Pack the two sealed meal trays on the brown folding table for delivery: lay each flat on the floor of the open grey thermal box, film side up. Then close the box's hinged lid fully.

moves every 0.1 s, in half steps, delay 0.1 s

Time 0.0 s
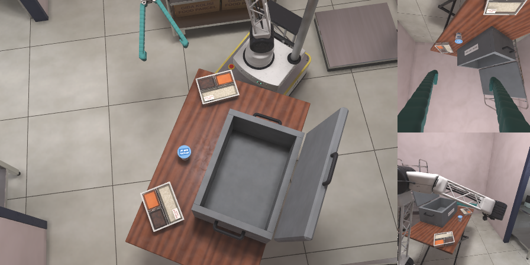C570 R434925503526530408596487523190e531859594

hold
R498512492500500504500
R492532478501502510500
R487552465501504517500
R484560459503506528500
R484564459505506537500
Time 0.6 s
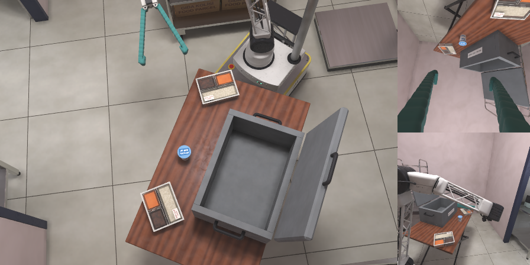C570 R432933497522532408597496522190e531859593

R487560461507506540500
R488558464508506539500
R489556465511506538500
R491556466513506539500
R496554469513506539500
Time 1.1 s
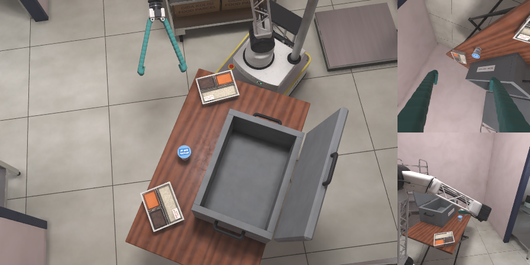C570 R429949487506541409594529520190e540857591

R498554470516504539500
R503554469517504537500
R507556471518502535500
R513556475519502536500
R519556479521500535500
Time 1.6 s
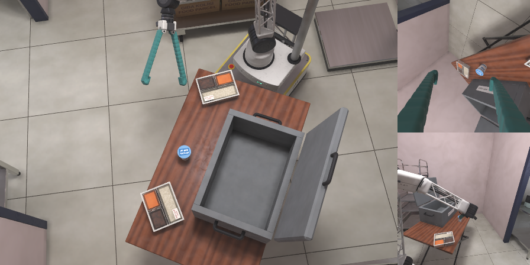C570 R429964479490551414580556524190e554856590

R526552481522500533500
R529552485524498532500
R536548492524496532500
R540544500525496531500
R544542505528496527500
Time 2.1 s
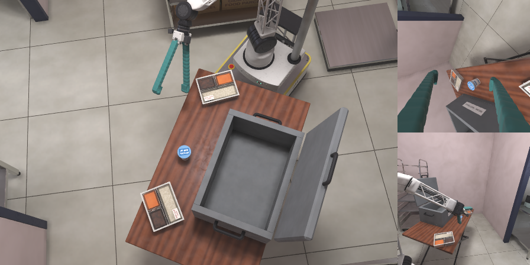C570 R437978475474560425559572538190e570855593

R550538511529494526500
R550534518529492526500
R551528524528490523500
R552524526529490518500
R548520526526490515500
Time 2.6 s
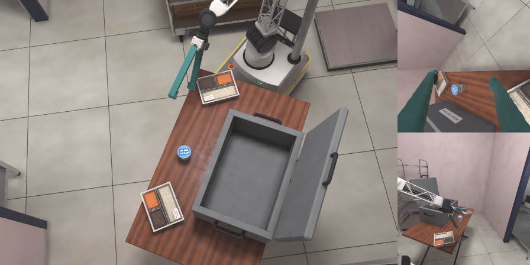C570 R451987480462570440536571561190e588857607

R543518525525490513500
R540518526524490511500
R542514527524490511500
R544514528525488509500
R545514529528486508500
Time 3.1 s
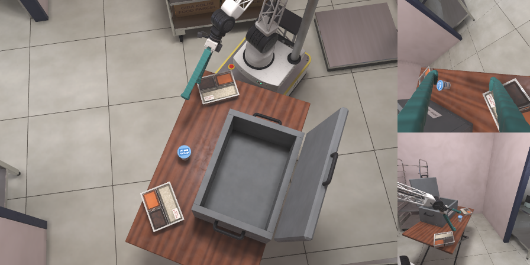C570 R462991486457576451523561576190e593859616

R549516534531486508500
R554516537533484507500
R554518537533482504500
R554518535534480503500
R554518535533478500500
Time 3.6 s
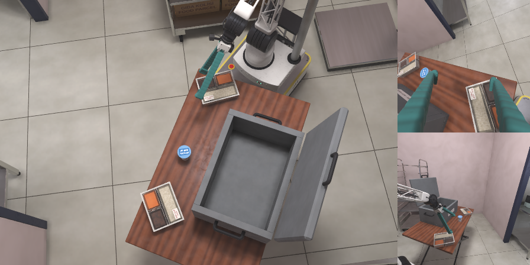C570 R475995495456583467506539592190e592861627

R554518535533478497500
R555520536532478495500
R554522535533476493500
R553526532531474489500
R548528529526476489500
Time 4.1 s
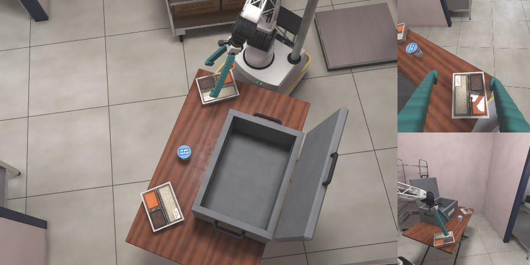C570 R489999504460590484486511598190e585860630

R535530523521482490500
R522526514513488491500
R510516507
hold
R501500498501500498500
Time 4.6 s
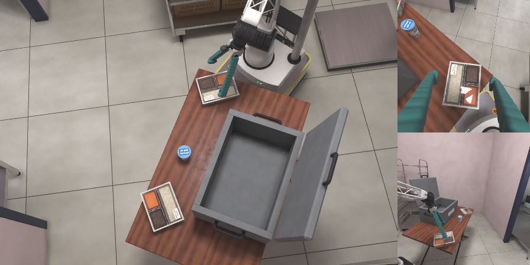C570 R495999509466594491475500597190e582859627

R501500498
R500508500
R494528501
R491552499
R487574499
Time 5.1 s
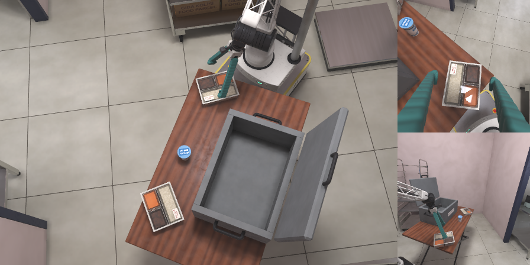C570 R495999509467594491475500597190e582859625

R484582499
R484578499
R489568498
R489554498
R492542497
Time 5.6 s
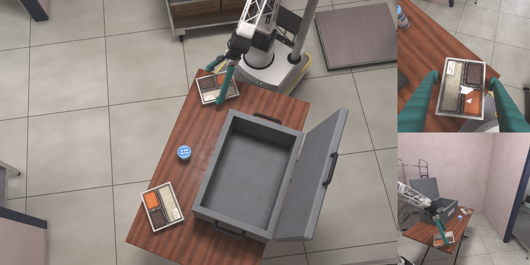C570 R491999508467594492475500597190e575856609

R494528498
R496518500
hold
R500502500
hold
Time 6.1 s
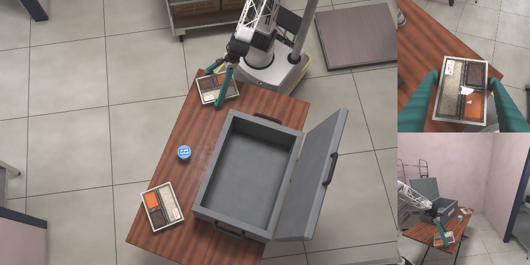C570 R490999508467594491475500597190e574856606

hold
R500500500500500500462
hold
hold
hold
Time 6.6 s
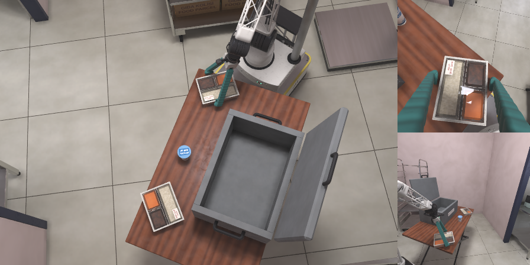C570 R490999508467594491475500597190e573856605

hold
hold
hold
hold
hold
